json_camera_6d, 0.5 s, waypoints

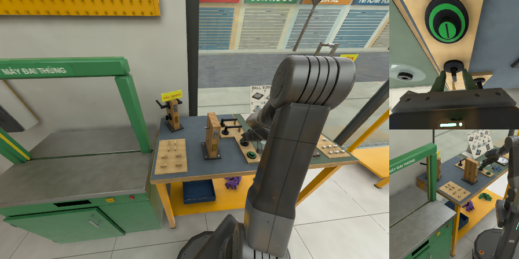R 319 70 815, -6 30 95, -99 6 -8, 40. Base. Head 47 38. Camera 589, 0 -79 -61
{"arm": {"position": [0.319, 0.070, 0.815], "rotation": [0.087, 0.953, -0.292, -0.994, 0.065, -0.084], "gripper": 0.040}, "base": [0.000, 0.000, 0.000], "head": [0.822, 0.659]}

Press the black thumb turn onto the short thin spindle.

{"arm": {"position": [0.319, 0.070, 0.815], "rotation": [0.087, 0.953, -0.289, -0.994, 0.066, -0.084], "gripper": 0.000}, "base": [0.000, 0.000, 0.000], "head": [0.822, 0.659]}
